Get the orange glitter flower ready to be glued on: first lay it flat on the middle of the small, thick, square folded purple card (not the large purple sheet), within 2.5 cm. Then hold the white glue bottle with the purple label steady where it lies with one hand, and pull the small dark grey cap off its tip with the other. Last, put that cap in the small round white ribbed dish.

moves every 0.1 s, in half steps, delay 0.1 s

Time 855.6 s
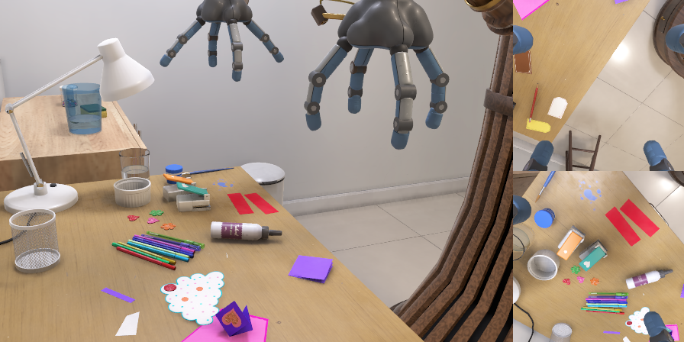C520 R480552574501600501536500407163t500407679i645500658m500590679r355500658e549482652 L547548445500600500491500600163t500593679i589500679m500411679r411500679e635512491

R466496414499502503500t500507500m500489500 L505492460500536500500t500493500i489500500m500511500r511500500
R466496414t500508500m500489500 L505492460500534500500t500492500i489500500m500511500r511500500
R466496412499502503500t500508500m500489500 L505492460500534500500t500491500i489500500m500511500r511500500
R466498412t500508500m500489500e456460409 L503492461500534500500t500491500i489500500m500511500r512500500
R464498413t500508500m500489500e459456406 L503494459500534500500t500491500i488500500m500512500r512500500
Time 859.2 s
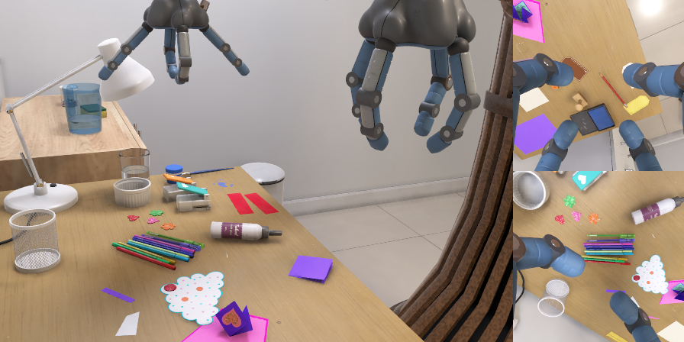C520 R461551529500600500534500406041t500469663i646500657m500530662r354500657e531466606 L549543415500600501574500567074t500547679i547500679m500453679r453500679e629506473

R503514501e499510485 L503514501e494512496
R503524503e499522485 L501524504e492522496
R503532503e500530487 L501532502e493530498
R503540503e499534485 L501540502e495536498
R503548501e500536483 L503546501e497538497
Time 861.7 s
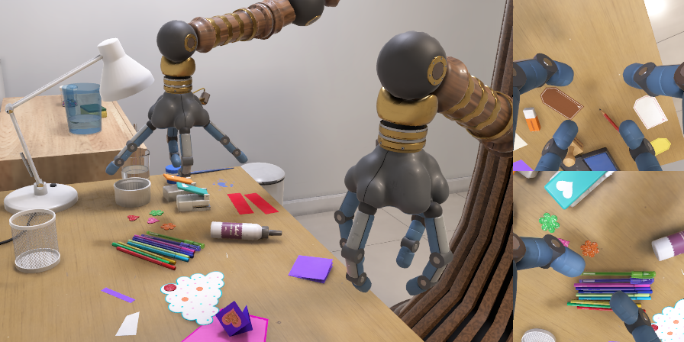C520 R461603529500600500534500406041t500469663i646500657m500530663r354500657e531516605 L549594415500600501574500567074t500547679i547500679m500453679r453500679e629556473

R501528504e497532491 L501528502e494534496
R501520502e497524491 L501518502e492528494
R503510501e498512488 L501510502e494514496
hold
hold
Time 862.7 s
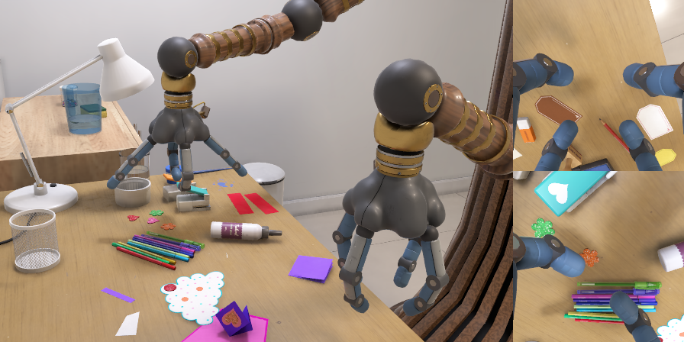C520 R461611528498600500533501406041t500469663i646500657m500530663r354500657e531525606 L549601415500600501574499567074t500547679i547500679m500453679r453500679e629565473

R497544491494500513500
R493556492496500512500
R492564494
R492560496
R491546499
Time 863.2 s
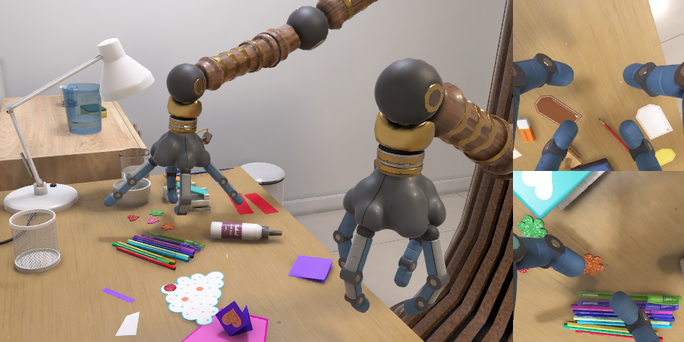C520 R458626525491599497533500406041t500469663i646500657m500530663r354500657e535529601 L549601415500600501574500567074t500547679i547500679m500453679r453500679e629565473

R491530499
R491518499
R494512500
R496506499
hold
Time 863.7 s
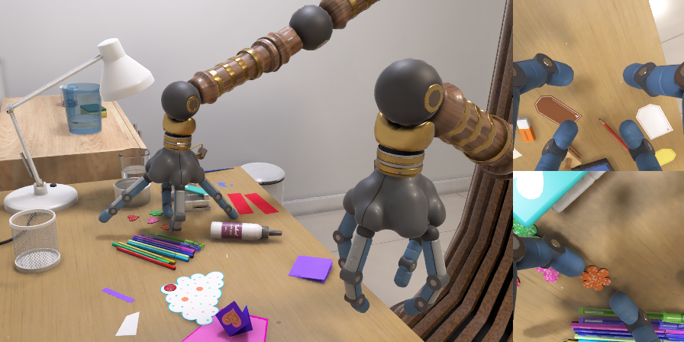C520 R455632525490599496533500406041t500469663i647500656m500530663r354500657e536528595 L549601415500600501574500567074t500547679i547500679m500453679r453500679e629565473

hold
Ri498500502 L501498502
R503500503
R498506501
R494510500499500503500
R497510499i496500503
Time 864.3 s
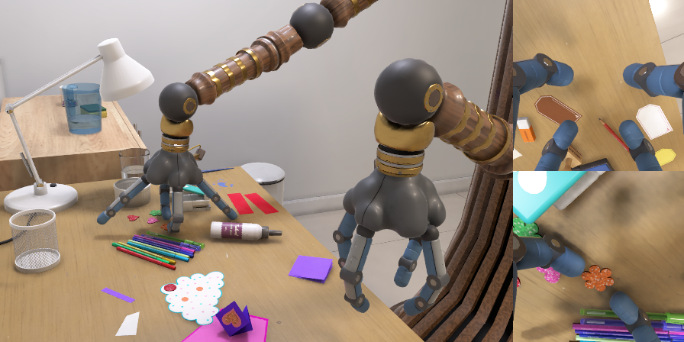C520 R454633524491600497533500406041t500469663i649500654m500530663r354500657e536527591 L549601415500600501574500567074t500547679i547500679m500453679r453500679e629565473

R500508500t500503500i495500505m500498500
Rt500505500i495500505m500495500
R501504502t500505500i495500505
R501506504t500505500m500495500
Rt500505500m500495500
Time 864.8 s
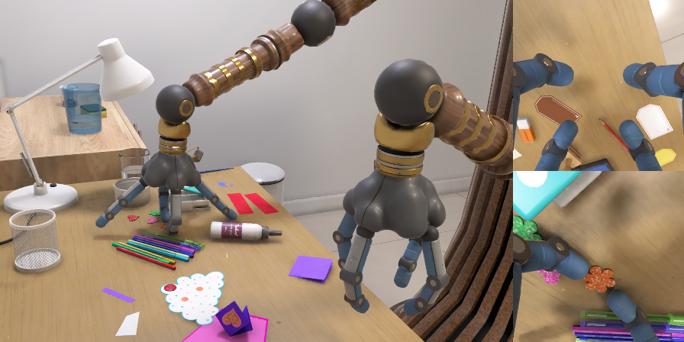C520 R454634524492600497533500406031t500475663i651500653m500526663r354500657e537525587 L549601415500600501574500567074t500547679i547500679m500453679r453500679e629565473

R501506502t500504500m500495500
R501508502t500505500m500495500
Rt500505500m500495500
R501510502t500500499m500499499r501500501
Ri494500505r503500503
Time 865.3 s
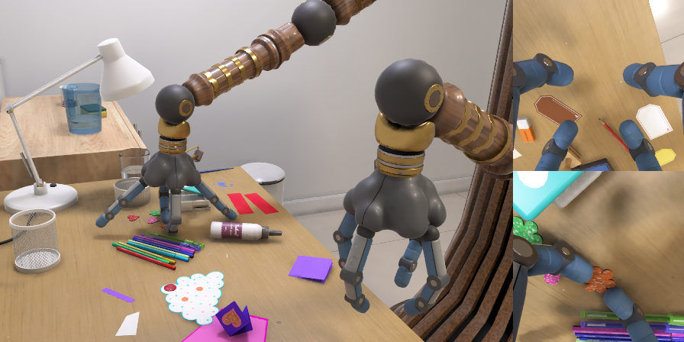C520 R454634524492600497533500406023t500479664i650500654m500522664r354500657e537525586 L549601415500600501574500567074t500547679i547500679m500453679r453500679e629565473

Ri494500506r504500503
Ri493500506
hold
Rt500501500r501500501
hold
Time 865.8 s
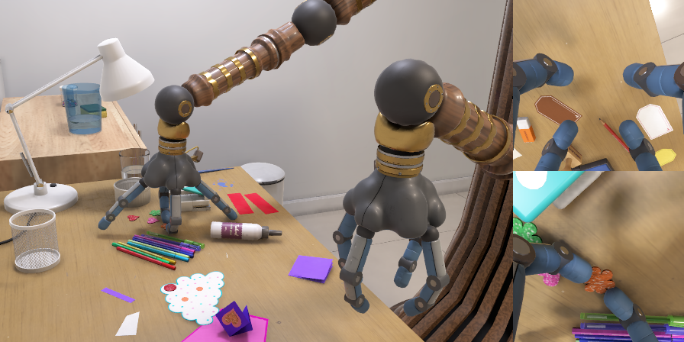C520 R454634524493600497533500406024t500478662i651500653m500522662r358500661e537524585 L549601415500600501574500567074t500547679i547500679m500453679r453500679e629565473

R500506500i493500507
R500494500
R502478499
R504460501i493500507
R506442500i495500505e486500547
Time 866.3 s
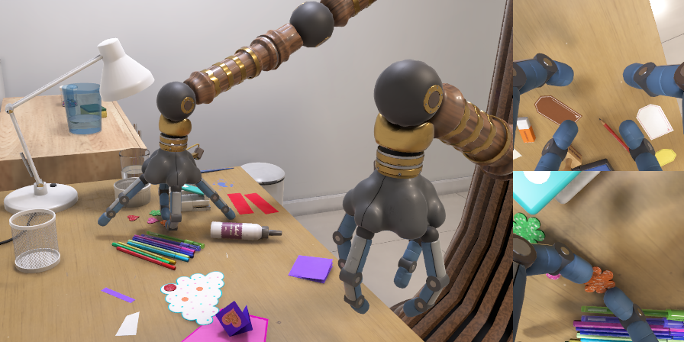C520 R454631524491600497533500406023t500479662i645500658m500522662r359500662e536526590 L549601415500600501574499567074t500547679i547500679m500453679r453500679e629565473

R512424498e483490544
R523414492i499500501e483488536
R543424479499502498500
R566446465501504496500
R580472456502504495500
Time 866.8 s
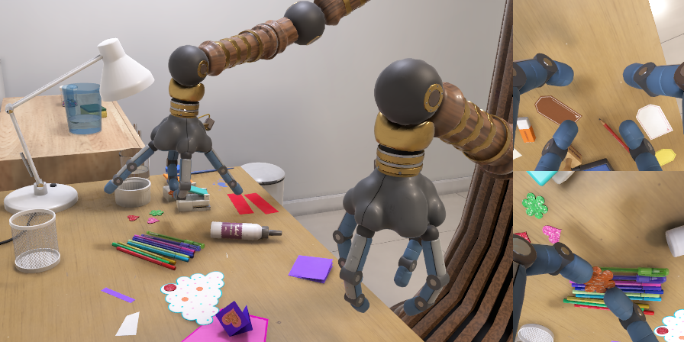C520 R464610519490599496531500405023t500479662i642500661m500522662r359500662e533527605 L549601415500600501574499567074t500547679i547500679m500453679r453500679e629565473

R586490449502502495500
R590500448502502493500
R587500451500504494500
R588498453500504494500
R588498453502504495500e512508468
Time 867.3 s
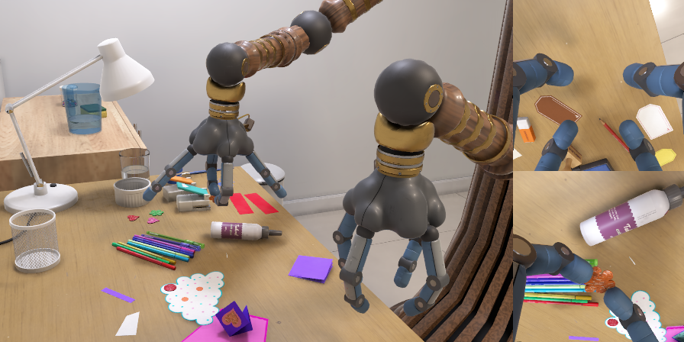C520 R485609506493600498528500404023t500479662i642500661m500522662r359500662e537532602 L549601415500600501574499567074t500547679i547500679m500453679r453500679e629565473

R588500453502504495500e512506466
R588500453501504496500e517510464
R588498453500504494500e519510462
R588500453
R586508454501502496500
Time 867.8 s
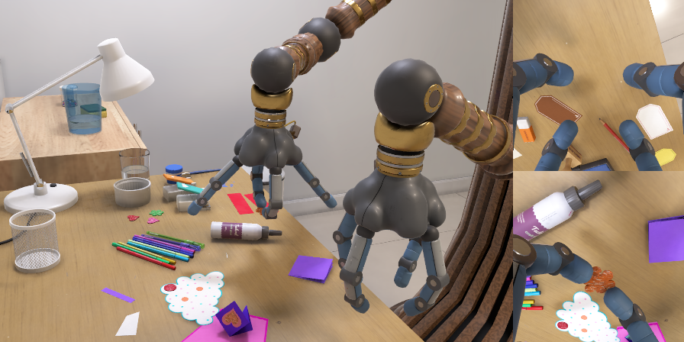C520 R510609493498600499524500403023t500479662i642500661m500522662r359500662e541536595 L549601415500600501574499567074t500547679i547500679m500453679r453500679e629565473

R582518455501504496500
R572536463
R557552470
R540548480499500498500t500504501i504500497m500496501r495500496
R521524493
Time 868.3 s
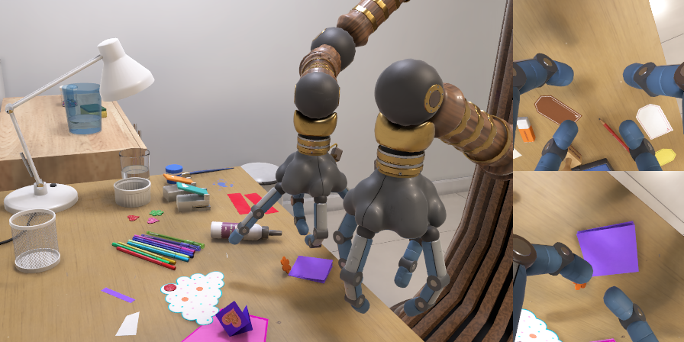C520 R530619482500600500523500403023t500479662i642500661m500521662r359500662e549540585 L549601415500600501574499567074t500547679i547500679m500453679r453500679e629565473

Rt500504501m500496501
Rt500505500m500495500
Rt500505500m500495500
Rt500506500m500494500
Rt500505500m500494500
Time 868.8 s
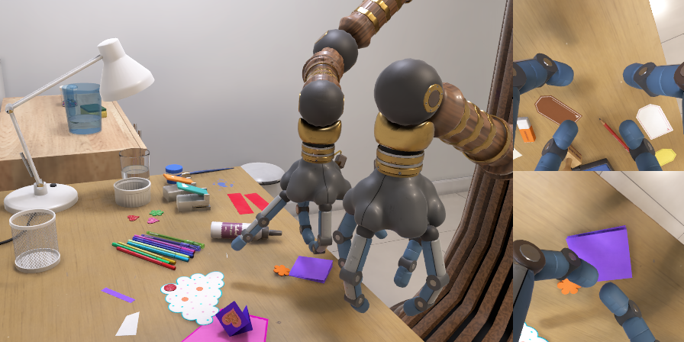C520 R531621481500600500522500403008t500487663i645500659m500514663r354500658e551541584 L549601415500600501574500567074t500547679i547500679m500453679r453500679e629565473

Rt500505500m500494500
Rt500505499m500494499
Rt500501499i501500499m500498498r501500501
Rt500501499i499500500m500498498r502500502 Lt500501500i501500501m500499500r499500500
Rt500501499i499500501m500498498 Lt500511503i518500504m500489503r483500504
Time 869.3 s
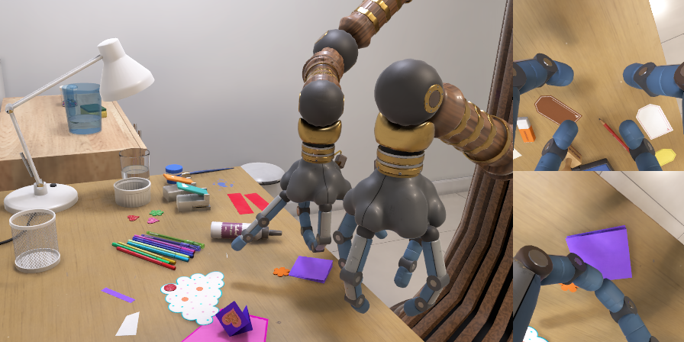C520 R531621481500600500522500403000t500492663i644500659m500509663r354500658e551541584 L549601415500600501574499567074t500547679i547500679m500453679r453500679e629565473

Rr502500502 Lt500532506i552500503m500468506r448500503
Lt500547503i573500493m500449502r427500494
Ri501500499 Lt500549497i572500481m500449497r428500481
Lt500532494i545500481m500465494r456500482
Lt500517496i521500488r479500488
